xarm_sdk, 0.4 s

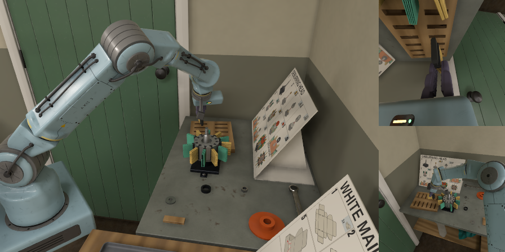R 655 6 152, 19 36 -91, -90 44 -1, 9. Camera 63 -749 606, 52 71 -47, 81 -59 -1
arm.set_servo_cartesian([654.6, 5.6, 151.7, -179.4, 24.0, -115.8])
arm.set_gripper_position(101)

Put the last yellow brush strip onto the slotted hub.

arm.set_servo_cartesian([586.6, -27.1, 172.7, -180.0, 23.7, -75.4])
arm.set_gripper_position(0)
